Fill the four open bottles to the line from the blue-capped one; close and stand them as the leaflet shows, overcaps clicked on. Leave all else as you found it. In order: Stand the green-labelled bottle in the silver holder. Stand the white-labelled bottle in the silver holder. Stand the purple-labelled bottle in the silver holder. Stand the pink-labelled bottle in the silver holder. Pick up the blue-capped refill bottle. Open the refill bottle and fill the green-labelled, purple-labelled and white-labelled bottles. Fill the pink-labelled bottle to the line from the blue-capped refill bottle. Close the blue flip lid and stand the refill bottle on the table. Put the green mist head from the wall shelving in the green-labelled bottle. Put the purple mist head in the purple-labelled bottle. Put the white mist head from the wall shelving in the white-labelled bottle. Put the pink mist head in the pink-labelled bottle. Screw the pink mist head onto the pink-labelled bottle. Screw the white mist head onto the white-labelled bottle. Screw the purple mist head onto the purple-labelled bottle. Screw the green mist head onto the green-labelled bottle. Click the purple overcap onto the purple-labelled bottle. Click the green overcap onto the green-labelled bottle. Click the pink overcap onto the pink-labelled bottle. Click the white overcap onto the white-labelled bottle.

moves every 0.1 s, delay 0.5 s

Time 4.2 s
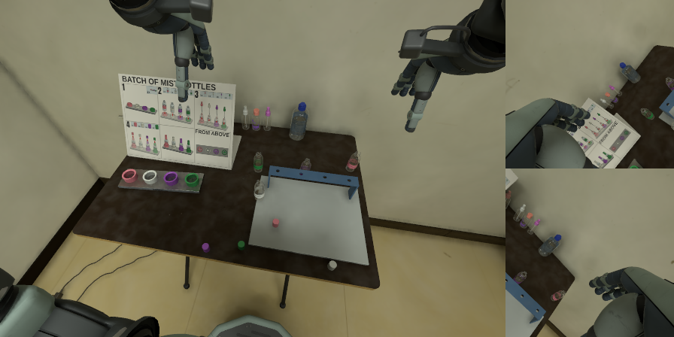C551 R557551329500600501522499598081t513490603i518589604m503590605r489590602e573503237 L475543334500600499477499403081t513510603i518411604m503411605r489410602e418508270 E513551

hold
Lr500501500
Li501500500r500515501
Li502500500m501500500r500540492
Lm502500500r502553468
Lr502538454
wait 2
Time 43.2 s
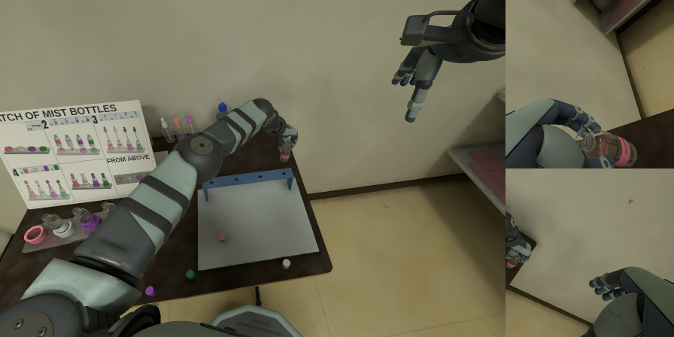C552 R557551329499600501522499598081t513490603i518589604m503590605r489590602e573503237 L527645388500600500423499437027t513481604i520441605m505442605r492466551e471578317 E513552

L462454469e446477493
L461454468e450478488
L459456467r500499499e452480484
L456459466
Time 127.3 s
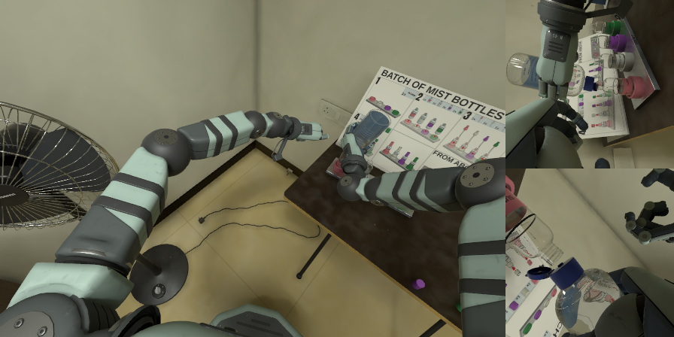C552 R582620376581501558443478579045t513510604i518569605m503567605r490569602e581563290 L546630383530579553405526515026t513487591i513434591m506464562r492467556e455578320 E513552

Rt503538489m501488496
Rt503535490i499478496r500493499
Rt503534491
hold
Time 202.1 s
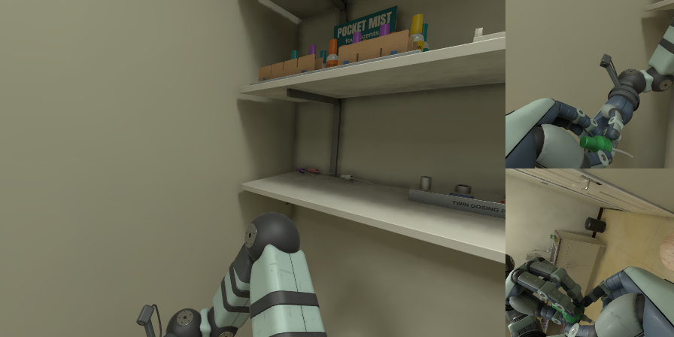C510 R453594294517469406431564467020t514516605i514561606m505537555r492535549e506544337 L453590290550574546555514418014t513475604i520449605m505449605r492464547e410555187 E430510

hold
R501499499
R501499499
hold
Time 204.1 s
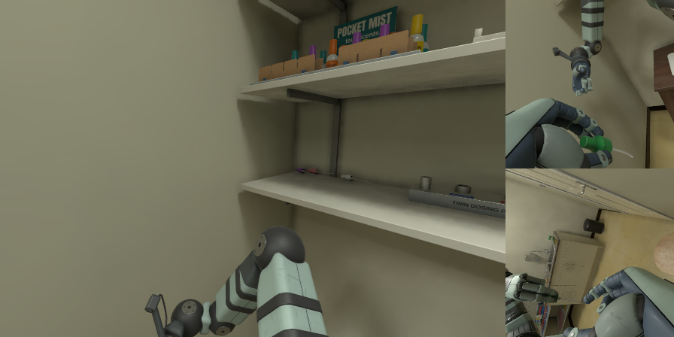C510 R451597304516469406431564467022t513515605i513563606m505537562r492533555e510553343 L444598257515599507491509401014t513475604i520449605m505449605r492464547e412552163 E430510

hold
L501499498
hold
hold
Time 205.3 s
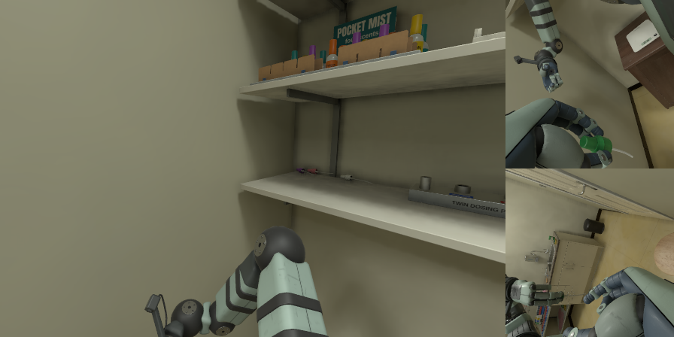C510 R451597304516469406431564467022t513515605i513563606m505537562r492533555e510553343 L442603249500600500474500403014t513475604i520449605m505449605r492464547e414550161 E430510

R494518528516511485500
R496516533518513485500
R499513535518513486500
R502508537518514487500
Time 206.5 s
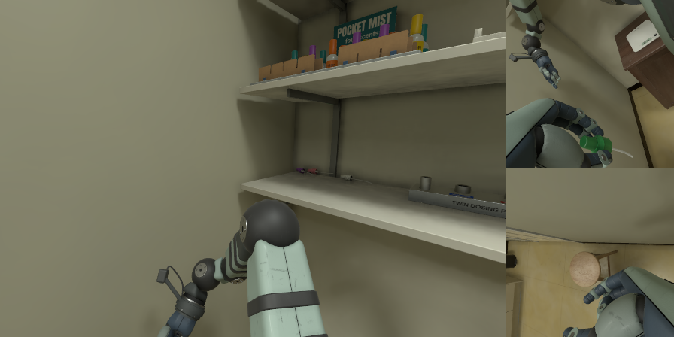C510 R448610335475521405464589529022t513515605i513563606m505537562r492533555e504535329 L442603249500600500474499403014t513475604i520449605m505449605r492464547e414550161 E430510

R523460542522516495500
R524456538522515496500e489490476
R524454532521514496500e487492478
R523452527520513497500e493492479
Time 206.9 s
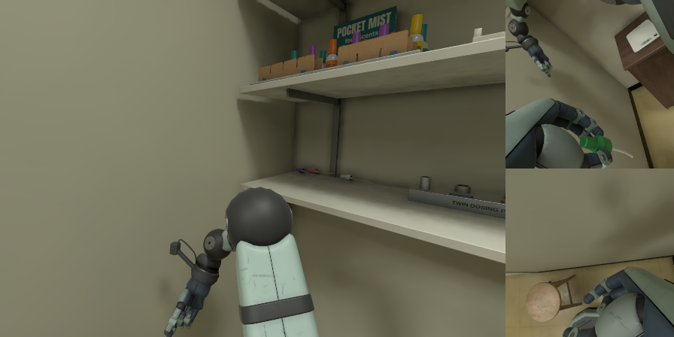C510 R453604356460551424485578560022t513515605i513563606m505537562r492533555e499528319 L442603249500600500474499403014t513475604i520449605m505449605r492464547e414550161 E430510

R524450523519513498500e498493479
R526447519519513499500e498493479
R527445515519512499500e493496481
R528441511519512499500e492496481
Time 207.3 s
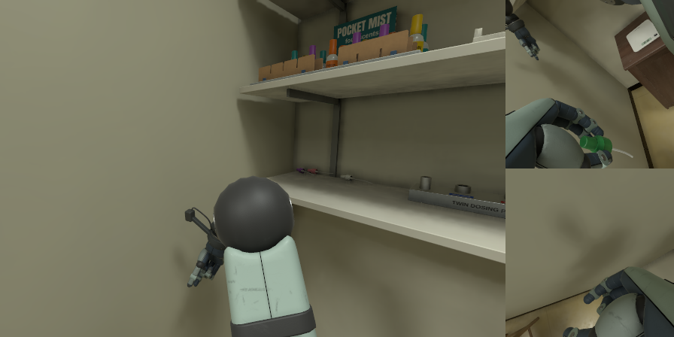C510 R462589376450574455508555583022t513515605i513563606m505537562r492533555e497523309 L442603249500600500474499403014t513475604i520449605m505449605r492464547e413550161 E430510

R527440507519512499500
R527441503519512500500
R526445499518511501500
R521456496514508501500
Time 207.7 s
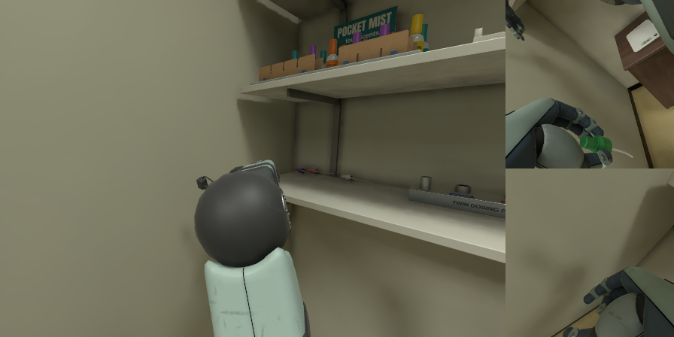C510 R472568388447584488526529592022t513515605i513563606m505537562r492533555e496519299 L442603249500600500474499403014t513475604i520449605m505449605r492464547e414550161 E430510

R514470496509505500500
R508485498504503500500
hold
hold
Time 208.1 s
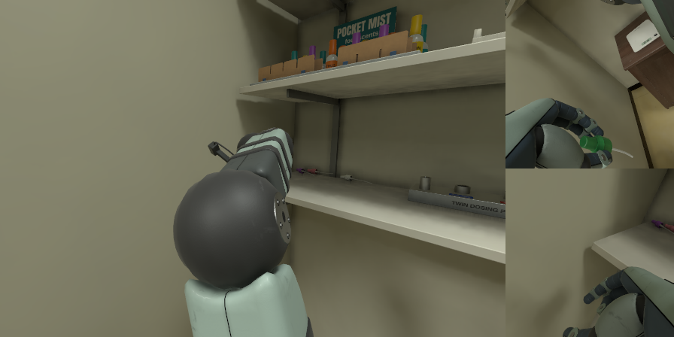C510 R485539393449582526545500589022t513515605i513563606m505537562r492533555e494517288 L442603249500600500474500403014t513475604i520449605m505449605r492464547e414550161 E430510

hold
hold
hold
B501497496
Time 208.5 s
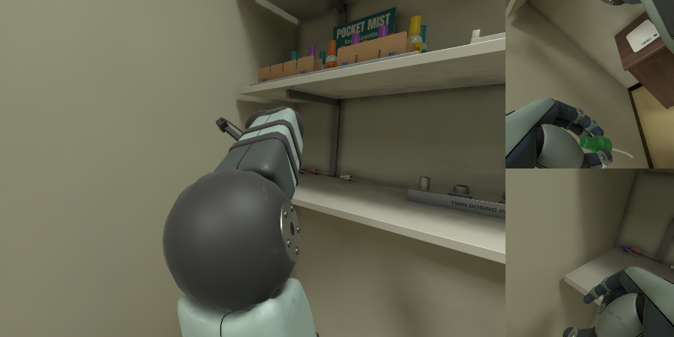C510 R489528393451578538551490586022t513515605i513563606m505537562r492533555e494517286 L442603249500600500474500403014t513475604i520449605m505449605r492464547e413550161 E430510

B505487486
Lt500483494i498511497 B511472472
B515459459
B517452451
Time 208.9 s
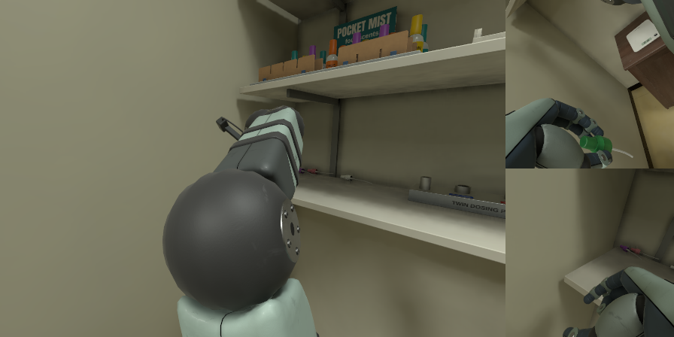C510 R489528393451578538551490586022t513515605i513563606m505537562r492533555e494517286 L442603249500600500474500403014t513475604i520449605m505449605r492464547e414550161 E430510

B517451451
L503499500500500500500 B516454454
B513464463
Lt503482494 B508479477
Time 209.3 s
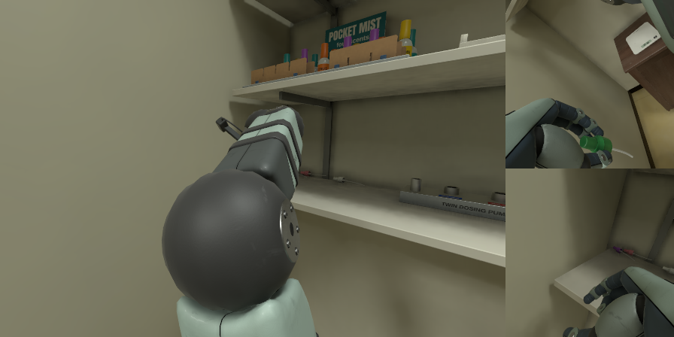C509 R489527393451578539551489585022t513515605i513563606m505537562r492533555e494517290 L442603250500600501474501403014t513475604i520449605m505449605r492464547e413550165 E430510

B504492490
B508496492
B520491483
B533484472
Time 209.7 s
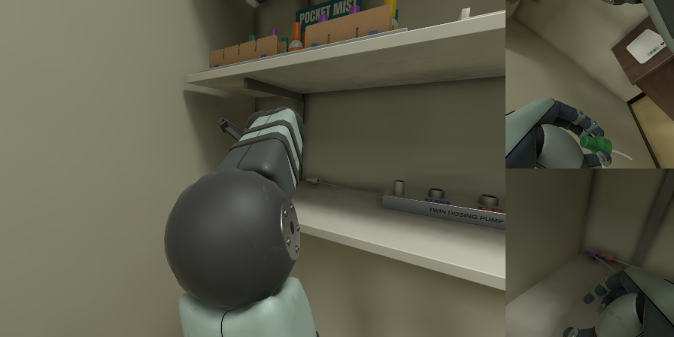C510 R490530393451579537551491586022t513515605i513563606m505537562r492533555e495516283 L443603249500600499474499403014t512476604i520449606m505449605r492464547e414550158 E430510

B542479463
B545476459
B545475459
B542478463
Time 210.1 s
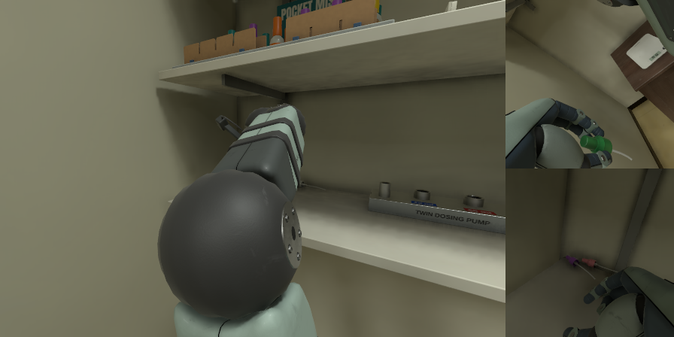C510 R489527391451578538551490586022t513515605i513563606m505537562r492533555e493516285 L442603248500600500474500403014t513476604i520449606m505449605r492464547e412551160 E430510

B534483470
B523488479
B510495491
R502499497
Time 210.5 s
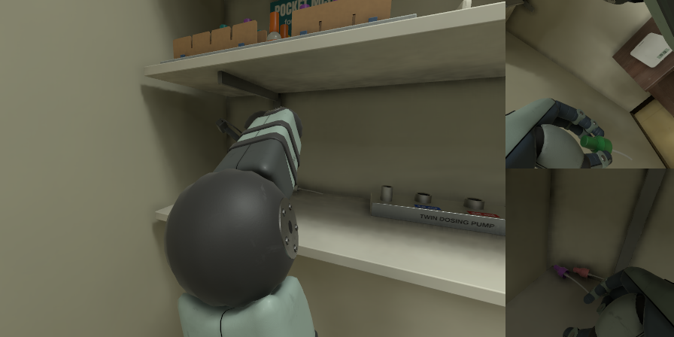C510 R489529394451579538551490586022t513515605i513563606m505537562r492533555e495517286 L442603250500600499474499403014t513476604i520449606m505449605r492464547e414550162 E430510

hold
hold
hold
hold
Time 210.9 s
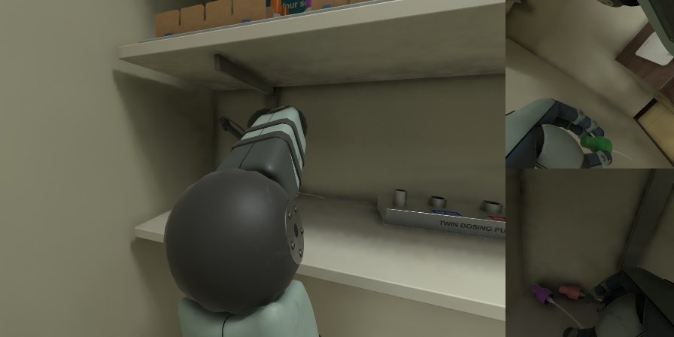C510 R490528392451578538551490586022t513515605i513563606m505537562r492533555e496516284 L443603248500600500474500403014t513476604i520449606m505449605r492464547e415550159 E430510

hold
hold
hold
hold
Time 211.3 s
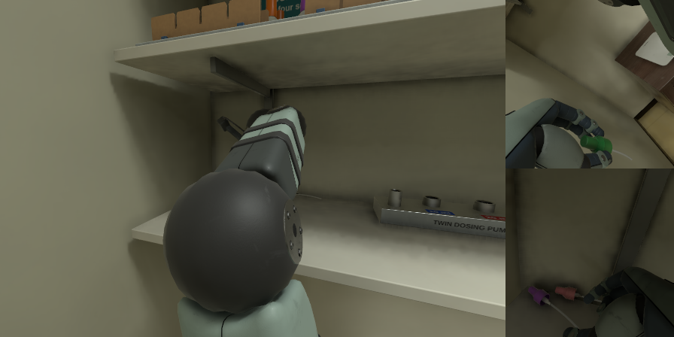C510 R490528393451578538551490586022t513515605i513563606m505537562r492533555e494517286 L442603249500600500474500403014t513476604i520449606m505449605r492464547e413550162 E430510

R493502509500505500500 Li497511495
R482506522500509500500
R476509529500511500500
R478509528501511499500
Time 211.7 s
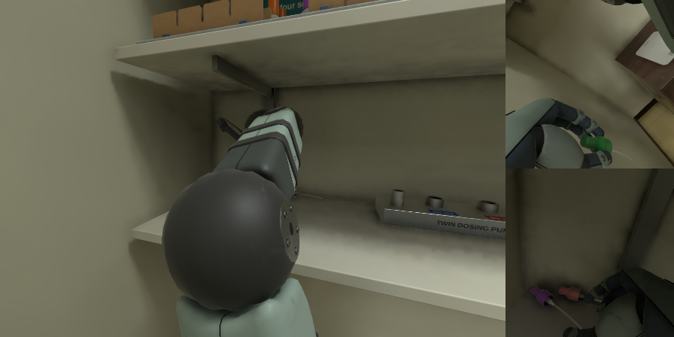C510 R489529393451579538551490586022t513515605i513563606m505537562r492533555e495516285 L442603249500600499474500403014t513476604i520449606m505449605r492464547e414550161 E430510

R486509519501508500500
R493510509
R498510503501501500500
R500511501
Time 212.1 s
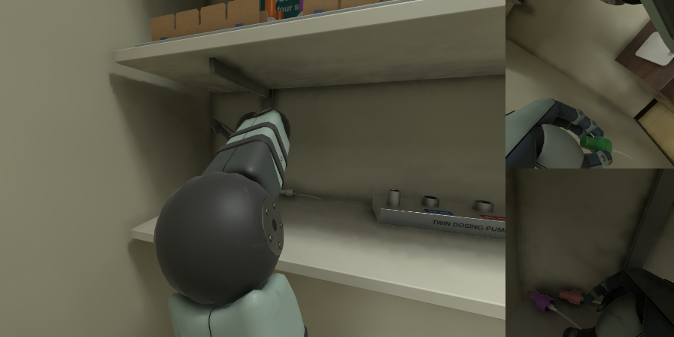C510 R485530398454578541556490582022t513515605i513563606m505537562r492533555e490518290 L442603249500600500474500403014t513476604i519449605m505449605r492464547e413550162 E430510

R499507500
hold
hold
hold
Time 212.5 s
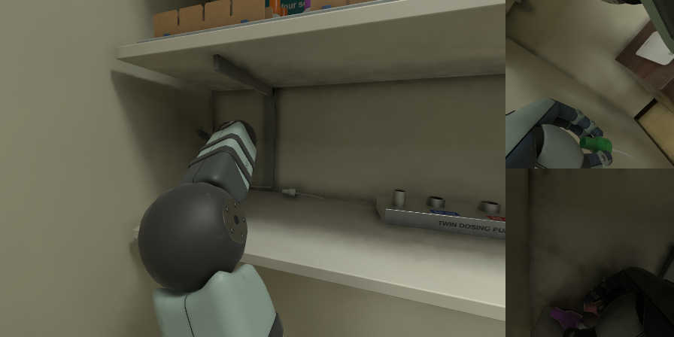C510 R479534407459578546565490575022t513515605i513563606m505537562r492533555e486521295 L443603249500600500474500403014t513476604i519449605m505450605r492464547e414550160 E430510

hold
hold
hold
R501498499
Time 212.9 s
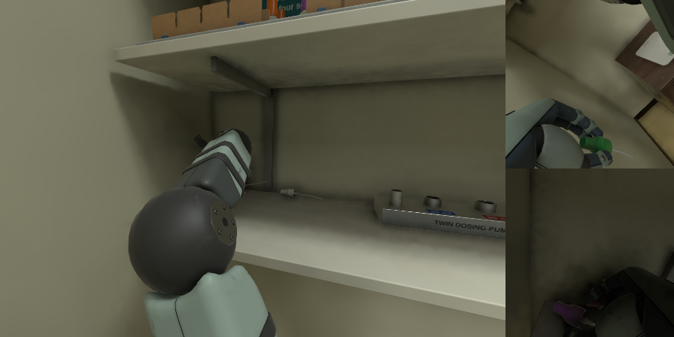C510 R478538408459578547565489575022t513515605i513563606m505537562r492533555e483522296 L442603249500600500474500403014t513476604i519449605m505450605r492464547e414550161 E430510

hold
hold
hold
hold
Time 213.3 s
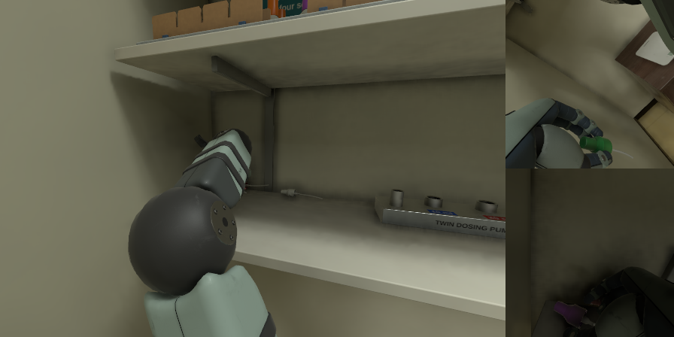C510 R478538408459578547565489575022t513515605i513563606m505537562r492533555e483522296 L443603249500600500474500403014t513476604i519449605m505450605r492464547e414550161 E430510

Rt500504500i500496500
R501500498t500505500i500494500
Rt500505500i500494500
Rt500505500i500494500 Lt501482494i499511496
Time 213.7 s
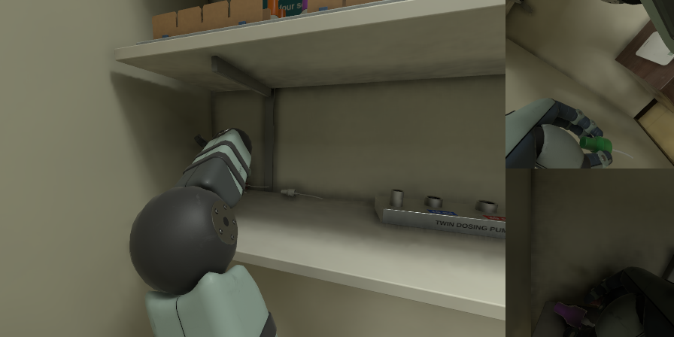C510 R478538408459578547565489575022t513515605i513563606m505537562r492533555e483522296 L443603249500600500474500403014t513476604i519449605m505450605r492464547e414550161 E430510

Rt500504500i500494500
Rt500504500i500494500
Rt500504500i501493500
Rt500503499i501496499
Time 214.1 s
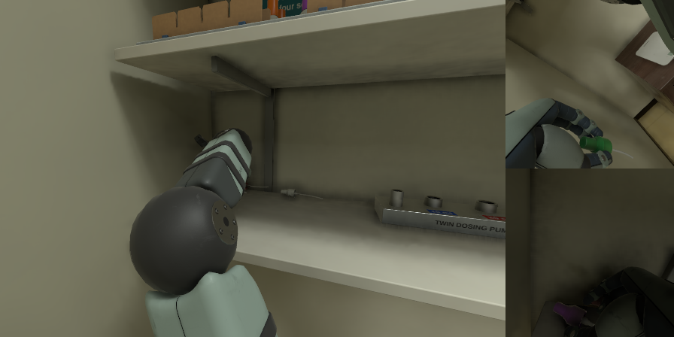C510 R478538408459578547565489575017t513518605i513560606m505537562r492533555e483522296 L443603249500600500474500403014t513476604i519449605m505450605r492464547e414550161 E430510

Rt500508498i501491497m500500499r500500499
Rt501513496i502487495m500500497r500500497
Rt501515496i502486495
Rt502516495i503486495m500500497
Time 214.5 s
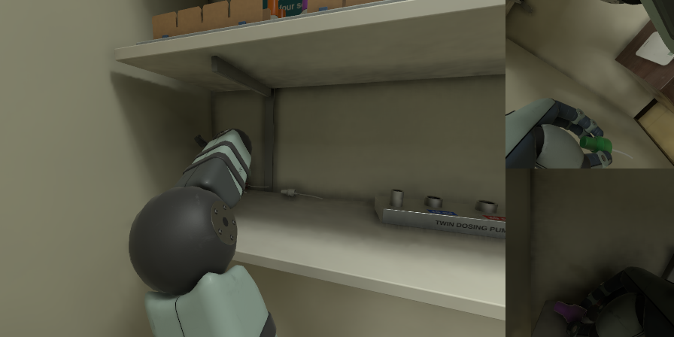C510 R478538408459578547565489575009t513523605i513553606m505537562r492533555e483522296 L443603249500600500474500403014t513476604i520449605m505449605r492464547e414550161 E430510

R501499499i502485495m500500497r500500498
R501498499t502516495r500500498
R502493497i502484494m500500497r500500498
R504484494r500500498
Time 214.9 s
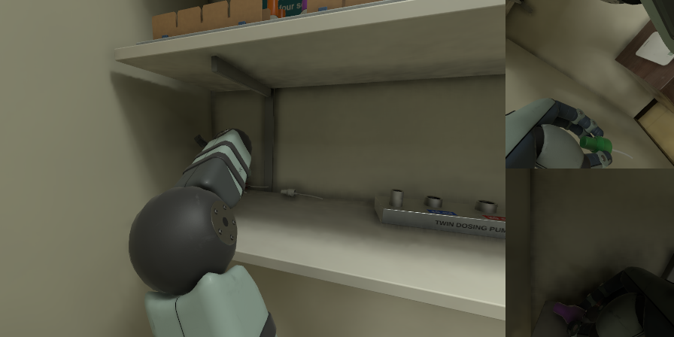C510 R478538408459578547565489575008t513523605i513551605m505537561r492534554e483522296 L443603249500600500474500403014t513476604i520449605m505449605r492464547e414550161 E430510

R509479486m500500498r500500498
R516481475m500500498r500501498
R520486466500500501500
R522490462e501495470
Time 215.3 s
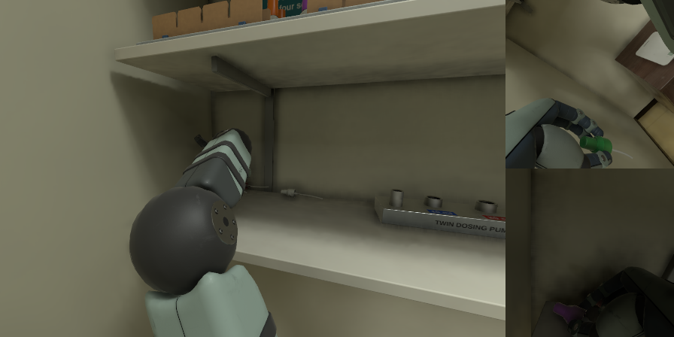C510 R478538408459578547565489575007t513524604i513551606m505537558r492534551e483522296 L443603249500600500474500403014t513476604i520449605m505449605r492464547e414550161 E430510

R521493463t502516495m500501498r500501499
R519495467
R514497476
R507498489
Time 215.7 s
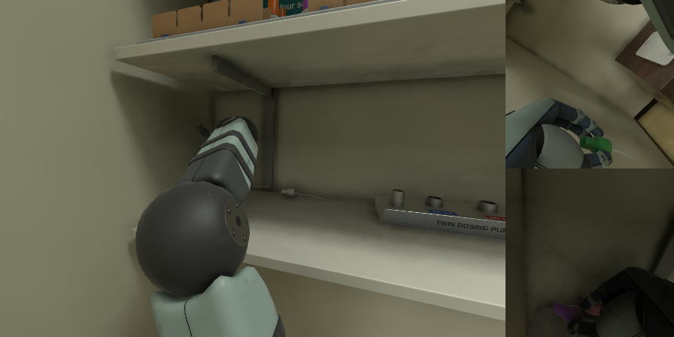C510 R481531403459578547565489575007t513524604i513551606m505537555r492534549e486520292 L443603249500600500474500403014t513476604i520449605m505449605r492464547e414550161 E430510

hold
R501500500
hold
hold
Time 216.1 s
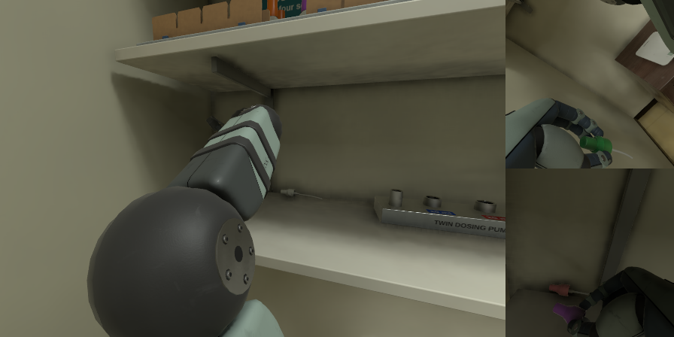C510 R491527387459578547565489575007t513524604i513551606m505538553r492535548e487518278 L442603249500600500474500403014t513476604i520449605m505449605r492464547e414550161 E430510

hold
B499500501
B492504507
B480510518
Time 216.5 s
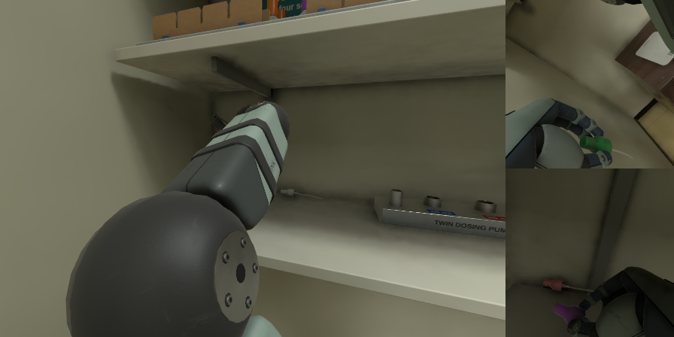C510 R491527385459578547565489575008t513524604i513551606m505538553r492535547e487518277 L442603249500600500474500403014t513476604i520449605m505449605r492464547e413550161 E430510

B466515531
B455519540
B450521544
B450522544
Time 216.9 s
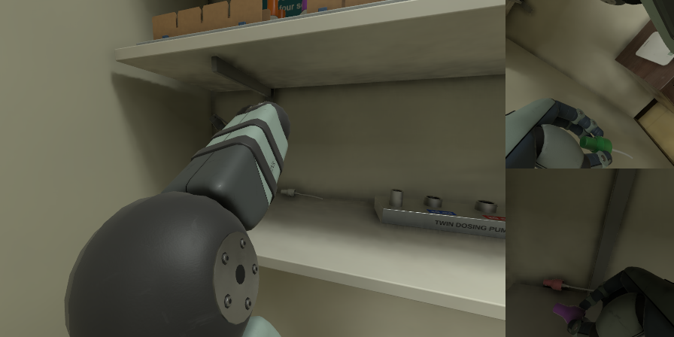C510 R492527385459578547565489575008t513524604i513551606m505538553r492535547e488518276 L443603249500600500474500403014t513476604i520449605m505449605r492464547e415550160 E430510

B456519539
B466515531
B480508518
B492505509
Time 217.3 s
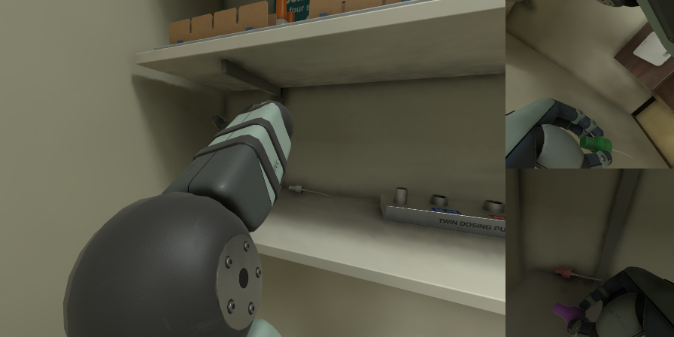C510 R493527384459578547565489575008t513524604i513551606m505538553r492535547e490518272 L444603248500600500474500403014t513476604i520449605m505449605r492464547e419550155 E430510

B495512513
B490526527
B483539542
B479546550
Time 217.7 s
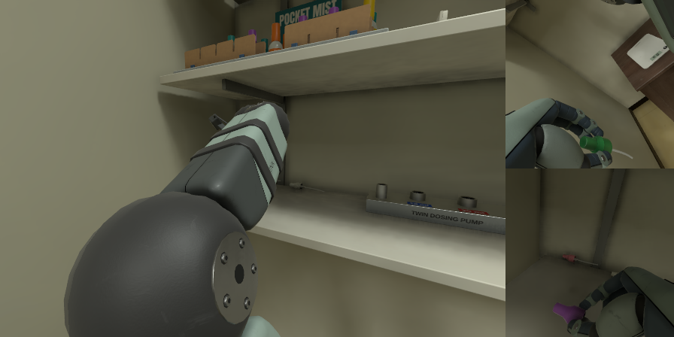C509 R491526386459578547565489575007t513524604i513551606m505538553r492535547e485519280 L442603250500600500474500403014t513476604i520449605m505449605r492464547e412550164 E430510

B478548551
B479545547
B484534536
B491519522
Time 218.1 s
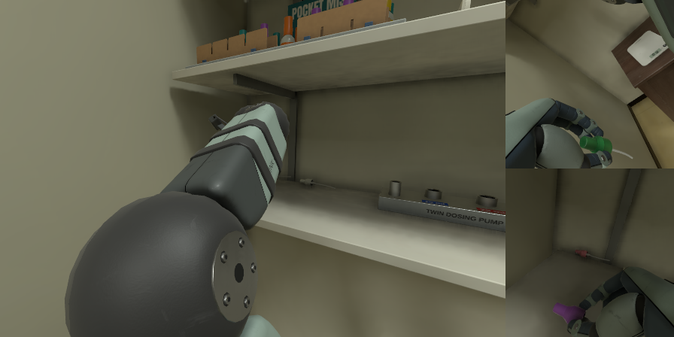C510 R491529385459579546565490575007t513524604i513551606m505538553r492535547e487518272 L442603248500600498474498403014t513476604i520449605m505449605r492464547e414550156 E430510

hold
hold
hold
hold
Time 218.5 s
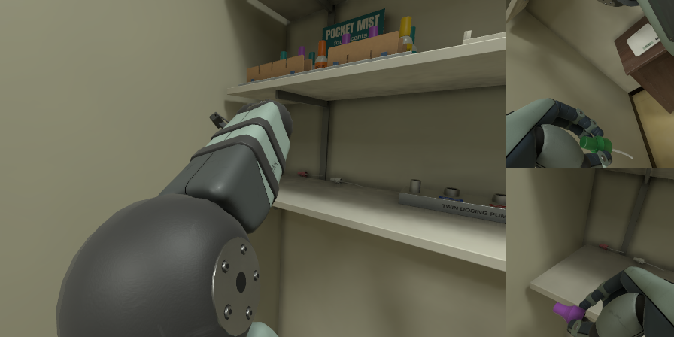C509 R492525385459578548565488575007t513524604i513551606m505538553r492535547e488518281 L443603250500600501474501403014t513476604i520449605m505449605r492464547e414550165 E430510

hold
hold
hold
hold
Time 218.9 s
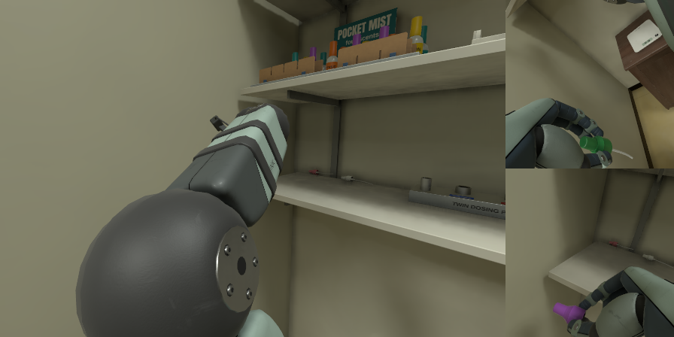C510 R492528387459578547565490575007t513524604i513551606m505538553r492535547e487518278 L442603250500600499474499403014t513476604i520449605m505449605r492464547e413550162 E430510

hold
hold
R496516501495497500500
R490534502489494500500
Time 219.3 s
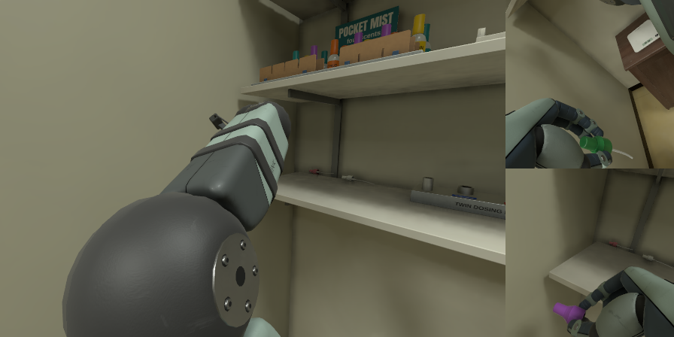C510 R492527385459578547565489575007t513524604i513551606m505538553r492535547e487518277 L443603249500600500474500403014t513476604i520449605m505449605r492464547e414550162 E430510

R485547503485491500500
R482554503483490500500t503516495r500501499
R480558499481489500500
R478560494480488501500e499503524
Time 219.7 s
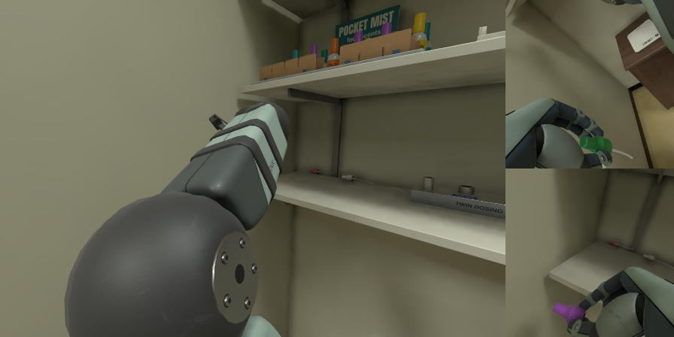C510 R491527385459578547565490575007t513524604i513551606m505538553r492535547e487518276 L442603249500600500474500403014t513476604i520449605m505449605r492464547e414550161 E430510

R479557489481488501500
R479556484481487502500
R478553478480486503500
R478553473479485504500
